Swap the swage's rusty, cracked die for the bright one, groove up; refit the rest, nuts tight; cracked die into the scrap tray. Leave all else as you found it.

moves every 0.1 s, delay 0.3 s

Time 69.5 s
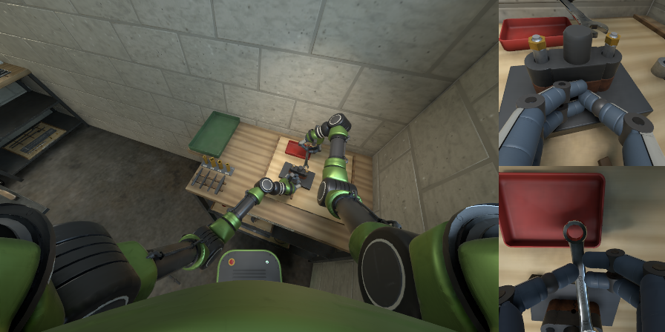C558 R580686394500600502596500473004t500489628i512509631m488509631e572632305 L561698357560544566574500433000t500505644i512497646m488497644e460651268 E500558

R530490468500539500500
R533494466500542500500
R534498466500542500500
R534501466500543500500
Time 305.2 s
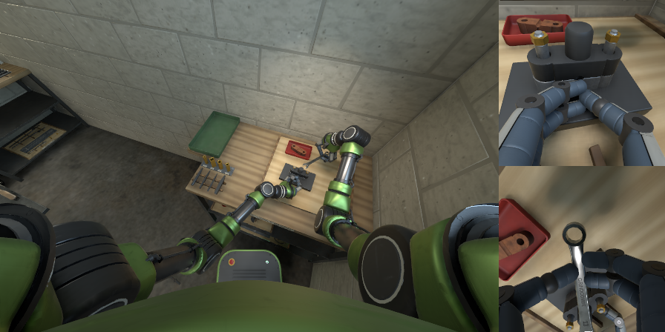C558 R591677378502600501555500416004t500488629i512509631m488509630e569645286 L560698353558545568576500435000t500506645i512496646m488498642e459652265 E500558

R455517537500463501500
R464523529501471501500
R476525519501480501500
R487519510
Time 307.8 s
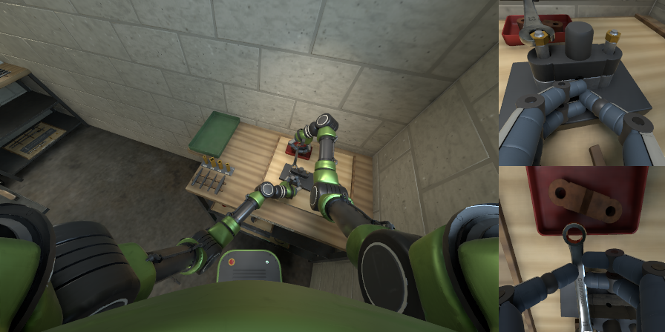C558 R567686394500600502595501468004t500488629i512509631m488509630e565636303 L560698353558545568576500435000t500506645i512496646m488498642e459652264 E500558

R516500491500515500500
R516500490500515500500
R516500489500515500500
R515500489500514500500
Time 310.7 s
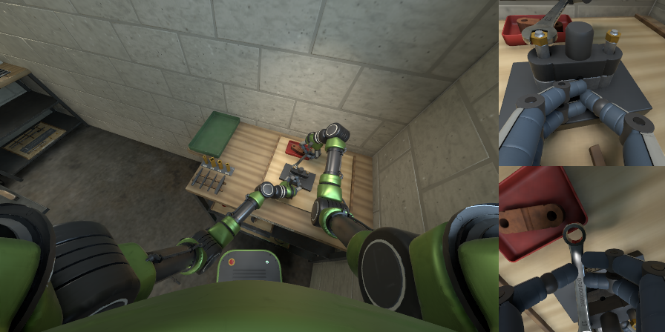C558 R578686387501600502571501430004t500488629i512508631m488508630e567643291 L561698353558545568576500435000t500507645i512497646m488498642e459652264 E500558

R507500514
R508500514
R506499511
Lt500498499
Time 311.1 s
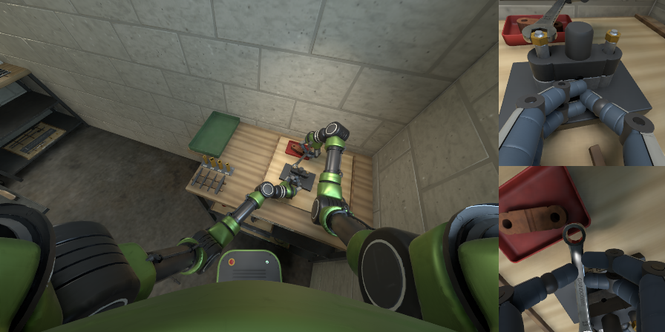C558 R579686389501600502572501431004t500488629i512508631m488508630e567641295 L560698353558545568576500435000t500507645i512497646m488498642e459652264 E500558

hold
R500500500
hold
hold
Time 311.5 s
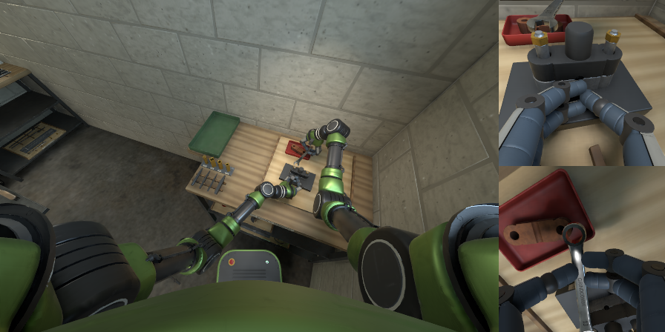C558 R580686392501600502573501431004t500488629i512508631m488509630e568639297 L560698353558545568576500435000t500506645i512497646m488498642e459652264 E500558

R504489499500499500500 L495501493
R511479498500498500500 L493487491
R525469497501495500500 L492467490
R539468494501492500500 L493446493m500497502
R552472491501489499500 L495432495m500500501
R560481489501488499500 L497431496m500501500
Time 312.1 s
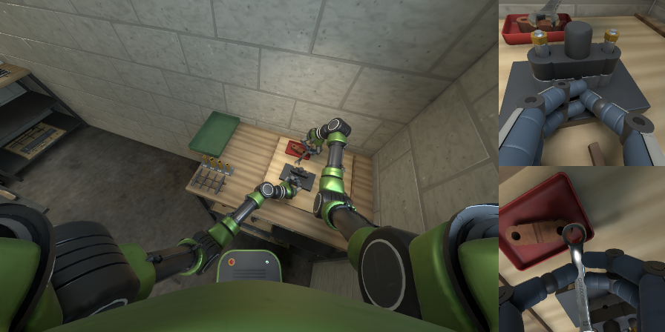C558 R582683392501600502574501432004t500488629i512508631m488509630e569639297 L559697351558547567576500435000t500506644i512497646m488495645e456653261 E500558

R564491489501487499500 L498441498m500502499
R566498490501487499500 L499454499t500498500
R565505491501487499500 L499471500
R561511491501488499500 Lm500502500
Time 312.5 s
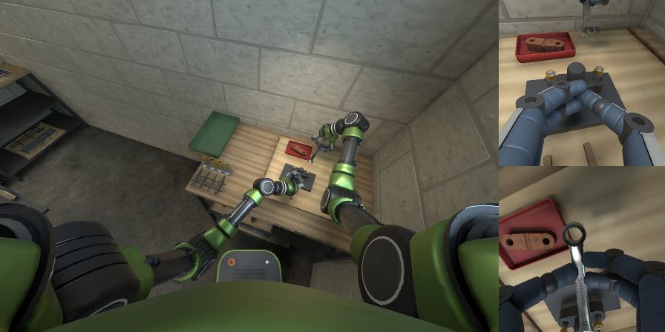C558 R595675390501600503580501440004t500488629i512508631m488509630e575635299 L558679350558547567576500435000t500506644i512497646m488494646e455654259 E500558

R550515492501489499500 L498494499
R538515493500492499500
R523511494500495500500
hold
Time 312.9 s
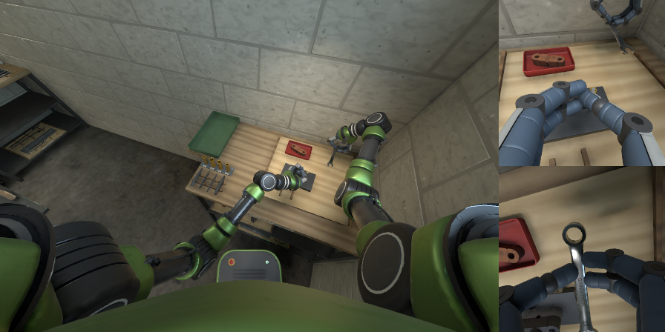C558 R616676387501600505587501451004t500488629i512508631m488509630e586629302 L558668350557547567576500435000t500505645i512496646m488495646e455654260 E500558

Lm500502499
hold
R499499499500500499500
hold
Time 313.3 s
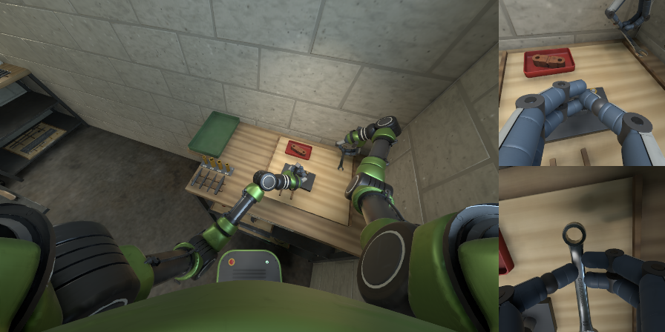C558 R626681386501600505591501458004t500488629i512508631m488509630e592624304 L557667350557547567576500435000t500505645i512496646m488495646e454654260 E500558

hold
hold
hold
hold
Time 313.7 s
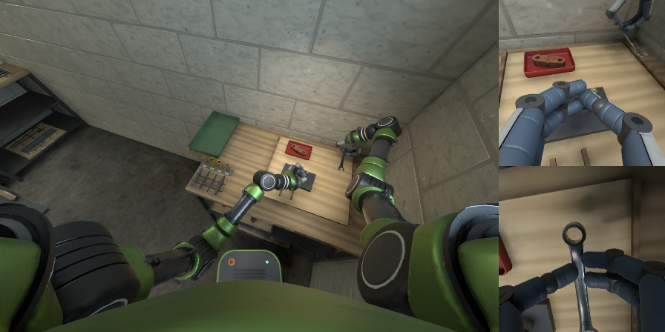C558 R626681386502600505591501458004t500488629i512508631m488509630e592624304 L557668350557547567576500435000t500505645i512496646m488495646e455654260 E500558

R497497498 L498499499
hold
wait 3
R499500499 L499501499
R499506499e501505501 L499506499e501507501
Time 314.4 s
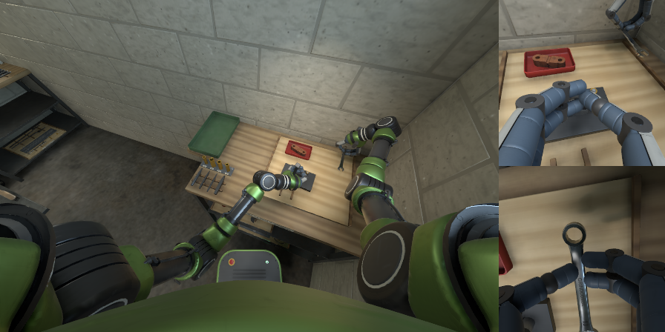C558 R626680385502600505591501458004t500488629i512508631m488509630e592624303 L557668350557547567576500435000t500505645i512496646m488495646e454654260 E500558

R499515498e501514501 L499516499e501516501
R499525498e501522501 L499526499e501524501
R499532498e501526501 L499532499e500528501
R499531499e501526502 L499531499e501529501
R499529499e501526502 L499530499e501529501
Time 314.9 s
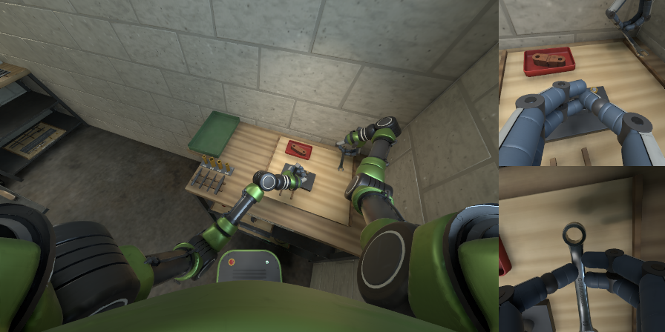C558 R626681385502600505591501458004t500488629i512508631m488509630e592624303 L557668350557547567576500435000t500505645i512496646m488495646e455654260 E500558

R499525499e501526502 L499526498e501528501
R499519499t500519486m500487492e501526502 L499520498e501527502
R499511499
hold
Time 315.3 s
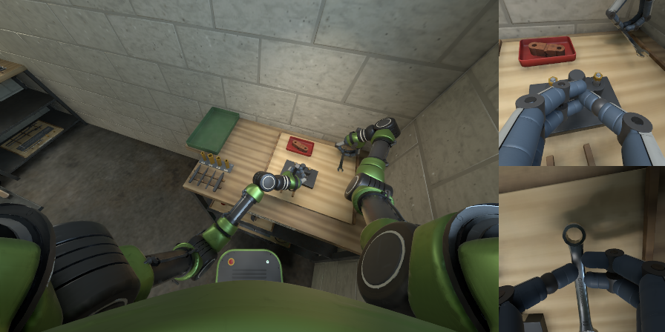C558 R626682385502600505591501458004t500488629i512508631m488509630e592624303 L557669350557547567576500435000t500505645i512496646m488495646e454654259 E500558

hold
L499500499
hold
hold
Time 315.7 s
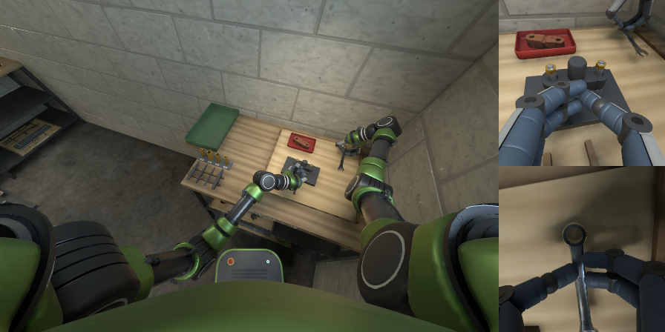C558 R626680385502600505591501458004t500488629i512509631m488509630e592624303 L557667350557547567576500435000t500505645i512496646m488495646e454654260 E500558

R499511499
R499522499
R499527499500500501500
R499523499
R499514499
hold
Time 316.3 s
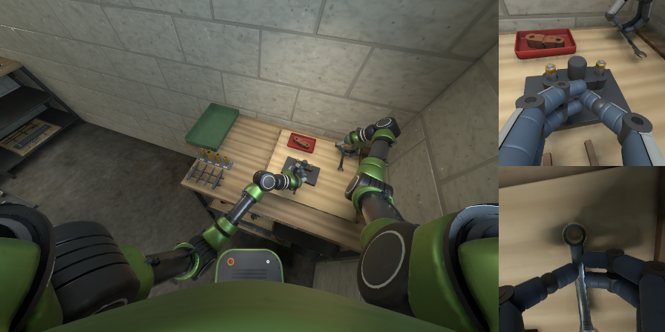C558 R626683385502600505591501458004t500488629i512509631m488509631e592624304 L557667350557547567576500435000t500505645i512496646m488495646e455654260 E500558

hold
R498500499
hold
hold
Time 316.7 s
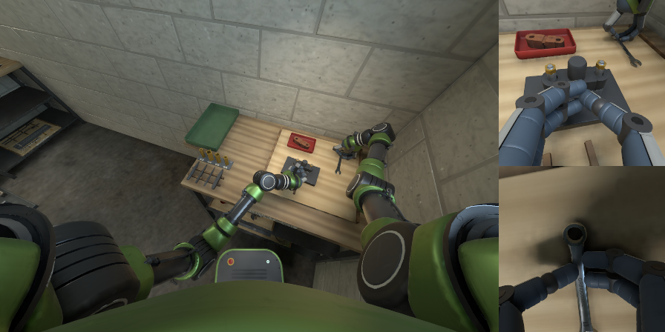C558 R626689385501600505591501458004t500488629i512509631m488509630e593623304 L557667350557547567576500435000t500505645i512496646m488495646e454654260 E500558

hold
Rt500514490i500490494m500490494
Rt500505497i500496498m500496498
Rt500499500i500501500m500501500
Rt500498500i500502500m500502500
Rt500496500i500504500m500504500
Rt500495500i500505500m500505500
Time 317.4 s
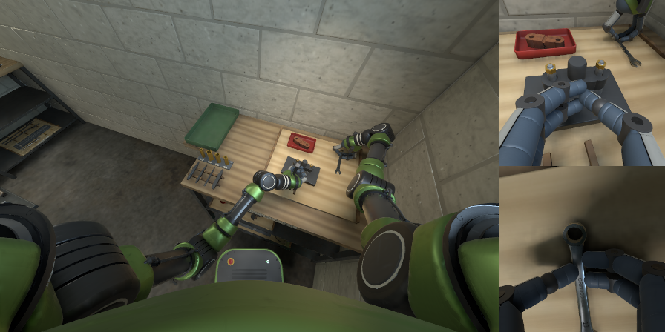C558 R626690386501600505591501458004t500488629i512509631m488509630e593623304 L557667350557547567576500435000t500505645i512496646m488495646e455654260 E500558

Rt500491501i500511500m500510501
Rt500494501i500509500
Rm500506500
hold
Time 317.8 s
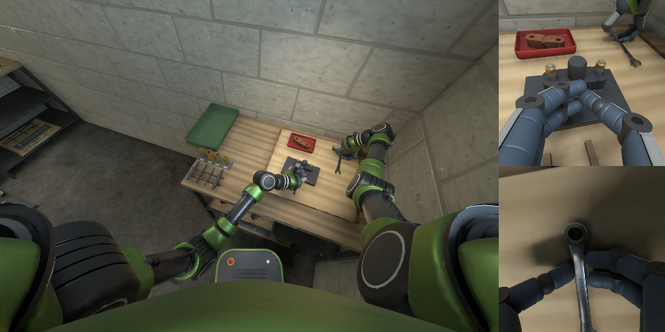C558 R626690386501600505591501458012t500484629i512513631m488513630e593623304 L557667350557547567576500435000t500505645i512496646m488495646e455654260 E500558

hold
Ri500500499
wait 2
R499497499
R499490499
R499481499
R499473498
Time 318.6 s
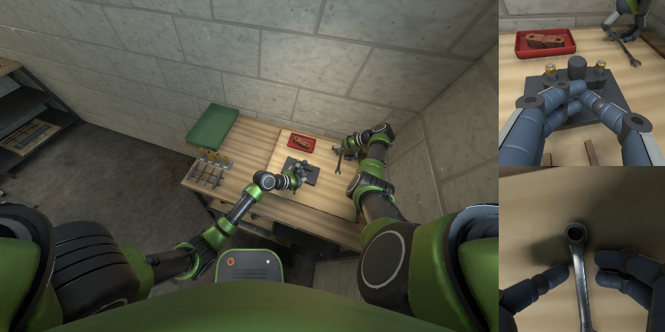C558 R626690386501600505591501458025t500479629i512520630m488521630e593623304 L557667350557547567576500435000t500505645i512496646m488495646e455654260 E500558

R499469498
R499476498
R499485499
hold
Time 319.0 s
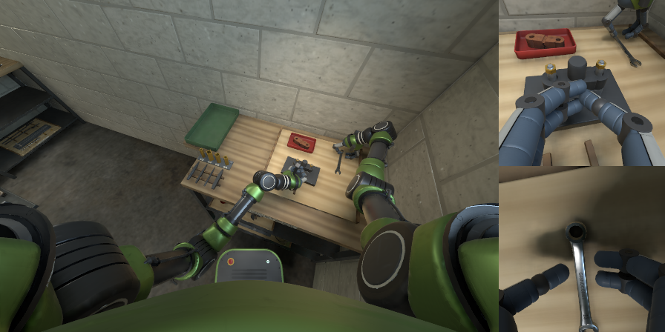C558 R626686386501600505591501458025t500479629i512520630m488521630e592623304 L557667350557547567576500435000t500505645i512496646m488495646e455654260 E500558

hold
hold
hold
R499497499 L499498499
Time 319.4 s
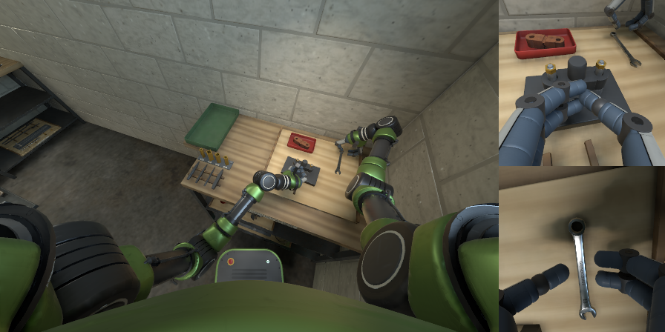C558 R626680386501600505591501458025t500479629i512520630m488521630e592624304 L557667350557547567576500435000t500505645i512496646m488495646e455654260 E500558

R499493499e500494501 L499494499e501495501
R499487499e500488501 L499488499e501488501
R499480499e500480501 L499480499e501480501
R499473498e500474501 L499473499e501475501
R499466498e500471501 L499466499e501472502
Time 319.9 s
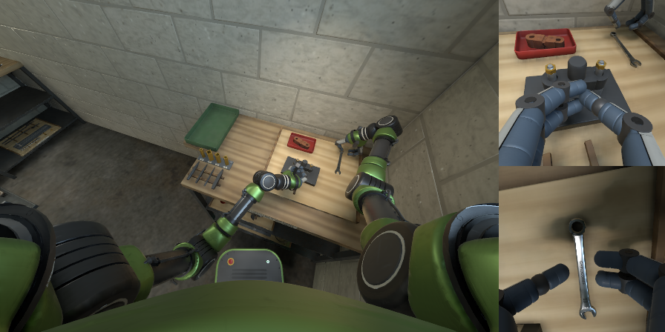C558 R626680386501600505591501458025t500479629i512520630m488521630e592624304 L557667350557547567576500435000t500505645i512496646m488495646e455654260 E500558

R499465498e500470501 L499465499e501471502
R499467499e500470501 L499467499e501471502
R499469499e500470501 L499470499e501471501
R499470499e500470501 L499471499e501471501
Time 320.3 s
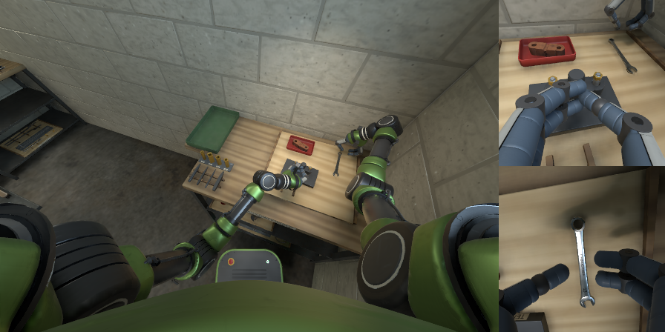C558 R626679385501600505591501458025t500479629i512520630m488521630e592624304 L557667350557547567576500435000t500505645i512496646m488495646e455654260 E500558

R499471499e500470501 L499472499e501471501
R499471499e500470501 L499471499e501471501
R498472499e500470501 L499472499e501471501
R498471499e500470501 L499471499e501471501
